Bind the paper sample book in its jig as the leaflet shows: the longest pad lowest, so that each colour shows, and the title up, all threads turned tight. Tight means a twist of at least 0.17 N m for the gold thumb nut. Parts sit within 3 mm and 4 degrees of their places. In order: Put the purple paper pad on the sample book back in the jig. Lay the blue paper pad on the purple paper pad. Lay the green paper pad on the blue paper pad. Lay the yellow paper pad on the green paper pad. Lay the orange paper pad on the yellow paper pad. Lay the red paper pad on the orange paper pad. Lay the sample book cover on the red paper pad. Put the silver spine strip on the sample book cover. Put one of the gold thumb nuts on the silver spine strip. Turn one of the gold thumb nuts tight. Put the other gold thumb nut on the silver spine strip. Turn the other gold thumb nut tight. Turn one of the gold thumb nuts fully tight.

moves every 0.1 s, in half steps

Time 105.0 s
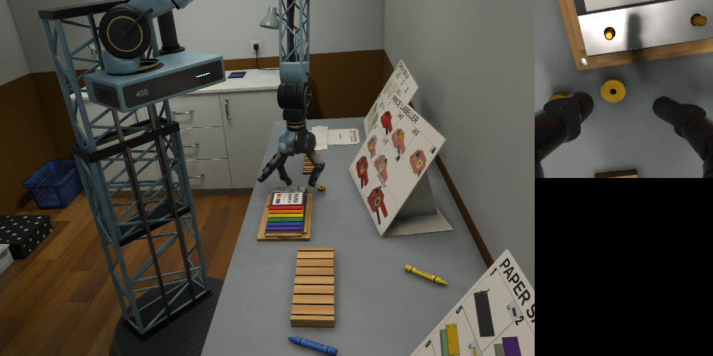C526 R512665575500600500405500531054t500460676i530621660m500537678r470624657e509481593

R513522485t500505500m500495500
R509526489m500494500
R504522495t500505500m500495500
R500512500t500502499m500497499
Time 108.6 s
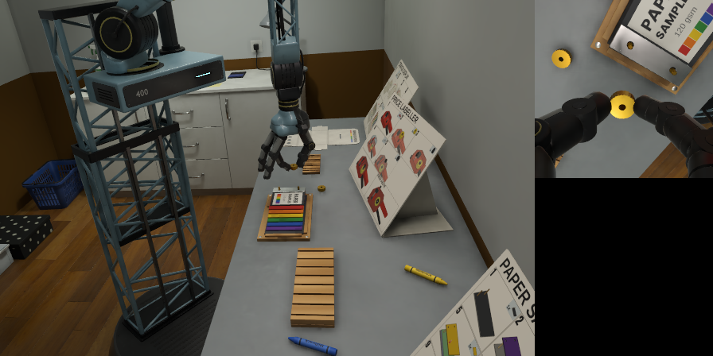C526 R507647570500600500407500464019t500476676i530597676m500519678r470594676e498462558

R485496490500490500500e494498479
R487496491500490500500e494498479
R485498493500490500500e494500482
R485498493500490500500
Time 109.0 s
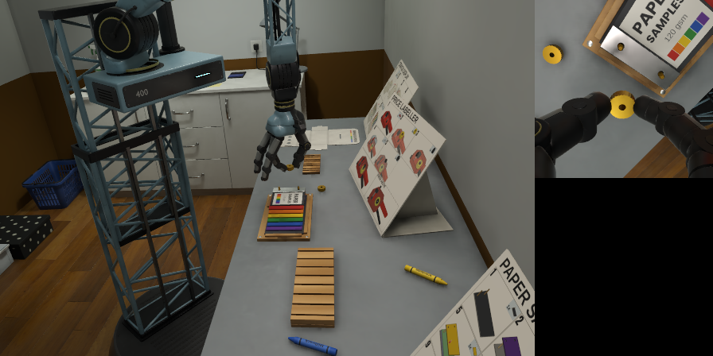C526 R504646568500600500410500457019t500476676i530597676m500519678r470594676e496462553

R485496493500490500500
R488496492500492500500
R488498492500492500500
R473504485500476500500
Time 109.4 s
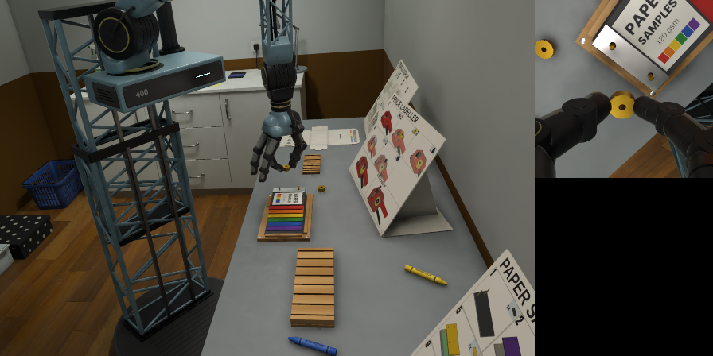C526 R501646566500600500414500450019t500476676i530597676m500519678r470594676e495462550

R450516472502450501500
R451528471502448501500
R473536485
R494530498500494500500
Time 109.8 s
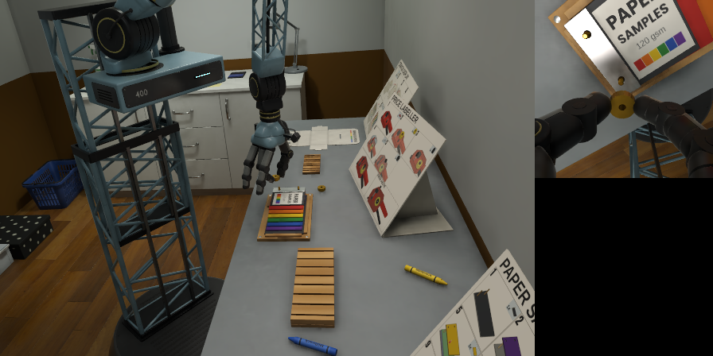C526 R493652562500600500430500428019t500476676i530597676m500519678r470594676e496469537

R502514501
R500502500
hold
hold
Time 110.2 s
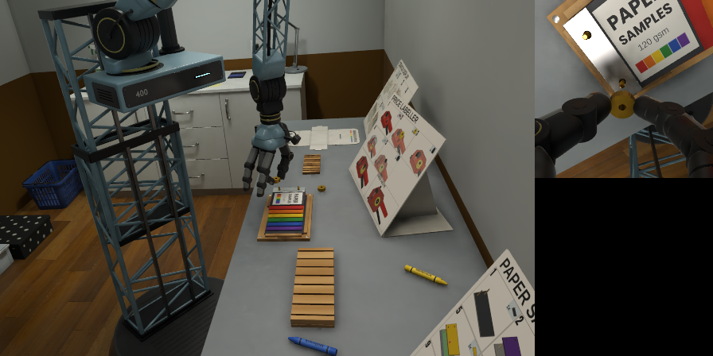C526 R493653562500600500431500428019t500476676i530597676m500519678r470594676e497471536

R504506495
R507512492
R507512492
R504510495
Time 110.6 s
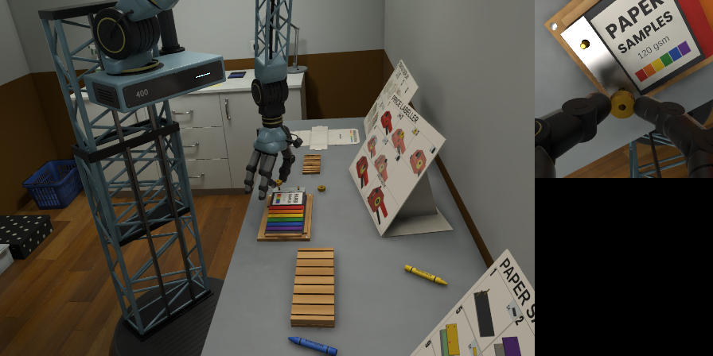C526 R495655560500600500431500428019t500476676i530597676m500519678r470594676e498473535

R501508498
R500506500
R500506500
R500508500
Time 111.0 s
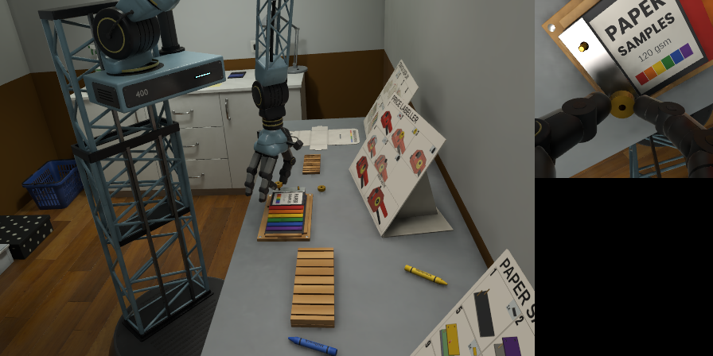C526 R495657560500600500431500428019t500476676i530597676m500519678r470594676e499475533

R502510501
R502510501500508500500
R502506501500546500500
R500502500500586500500
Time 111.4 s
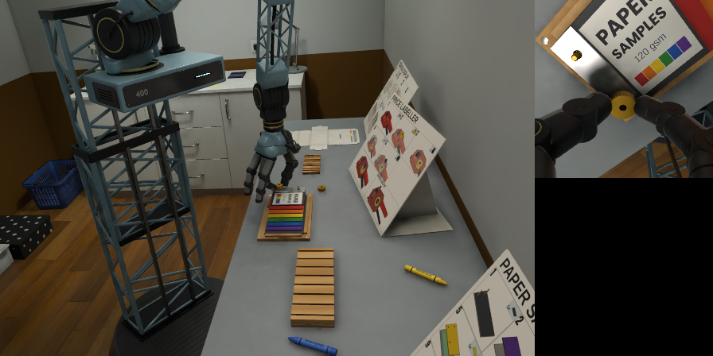C526 R495658561500600500416500446019t500477675i530597676m500519678r470594676e499477530

R500504500500604500500
R500504500498608499500
R500502500498606499500
R500504500501600498500
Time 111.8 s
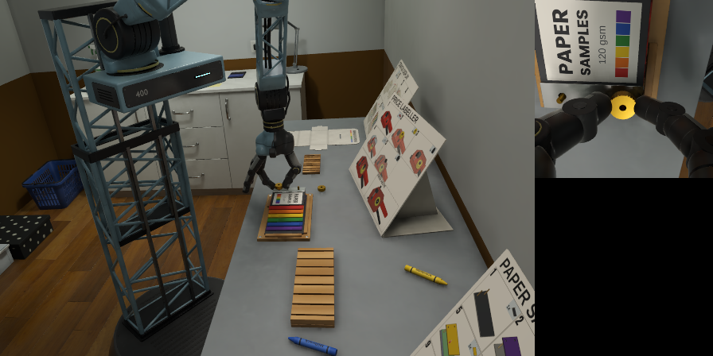C526 R495658561500600499402500522019t500477675i530597676m500519678r470594676e493484512

R500502500501578498500
R500500500500554500500
R500502500500558500500
R500502500500578500500e470542437
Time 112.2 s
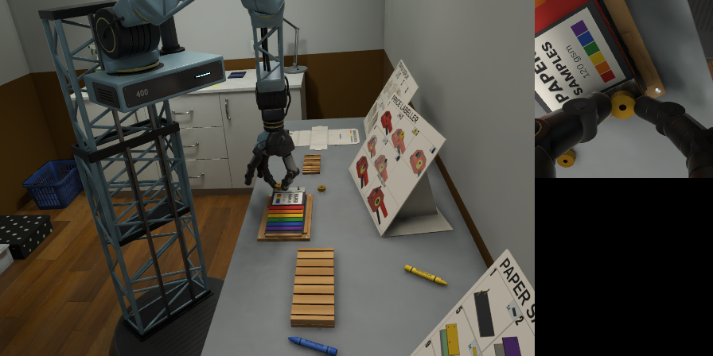C526 R495658561500600500425500566019t500477675i530597676m500519678r470594676e489490501

R498502499500592497500
R498502499498596499500
R500502500500594500500
R498502499500592500500e466552447
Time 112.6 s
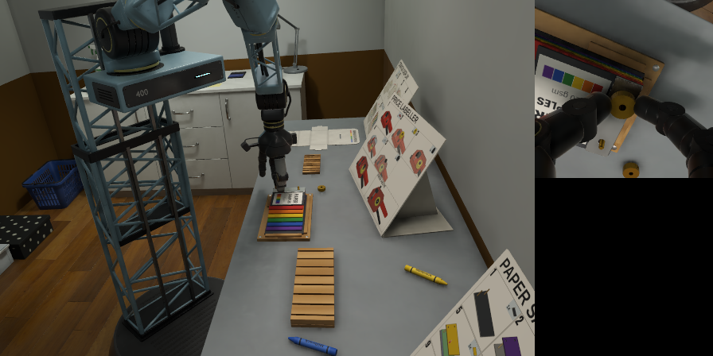C526 R495658561500600500486500599019t500477675i530597676m500519678r470594676e482500488

R497502500498590499500
R497502500498590499500
R499502502501590498500e462552452
R497502500501590498500
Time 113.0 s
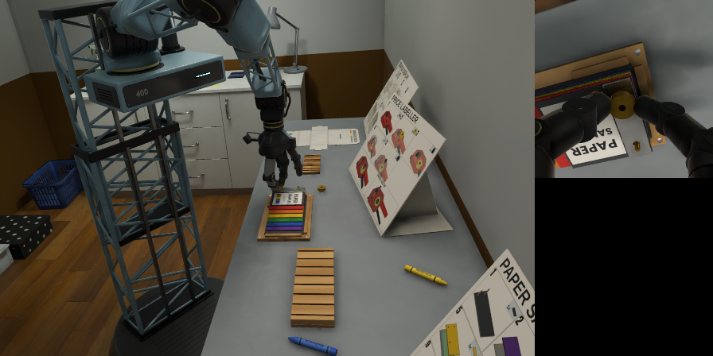C526 R495658561500600500551500586019t500477675i530597676m500519678r470594676e474511478

R497502500500590500500e466556460
R499502502500592500500
R499502502500592500500e468558470
R497502500500590500500
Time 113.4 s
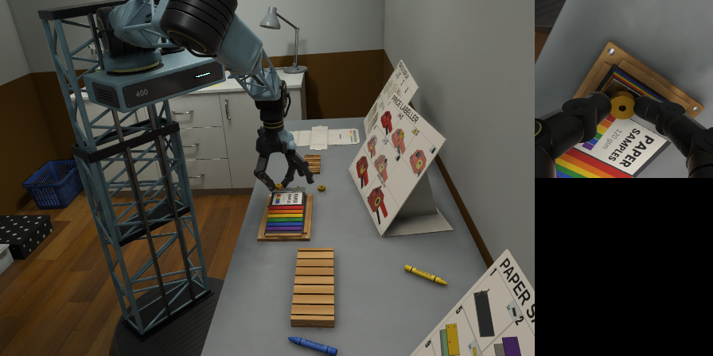C526 R495658560500600500594500534019t500476675i530597676m500519678r470594676e467522470

R497502500500590500500e467560474
R497502503498590499500
R497502503500590500500e467562477
R497502503500590500500
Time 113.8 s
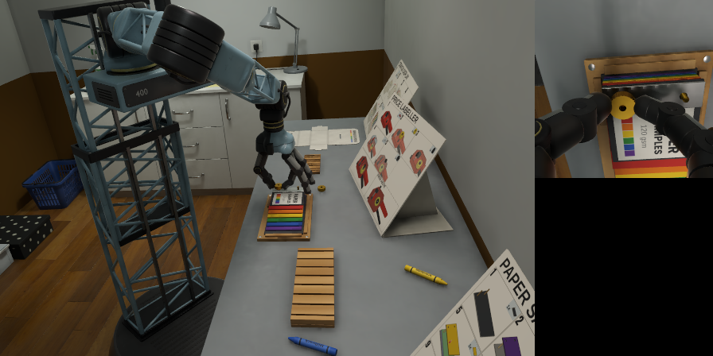C526 R495658560500600500594500467019t500477675i530597676m500519678r470594676e460534464

R496502502500590500500e466566484
R497502503500590500500
R497502503500590500500e468564488
R497502503500590500500
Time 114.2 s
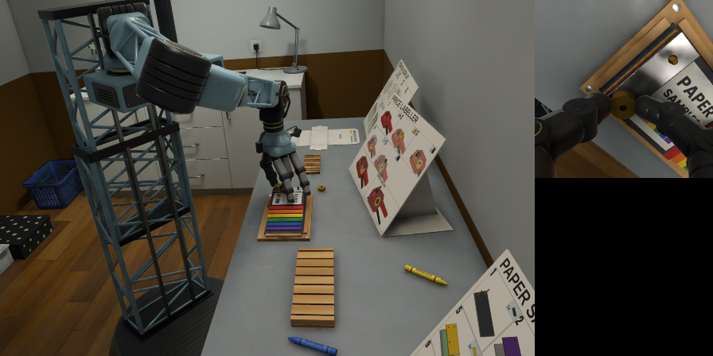C526 R495658560500600500553500415019t500477675i530597676m500520678r470594676e453547461

R499502504500590500500e468568494
R499502504500590500500
R499502504500588500500e469568499
R499502504500560500500
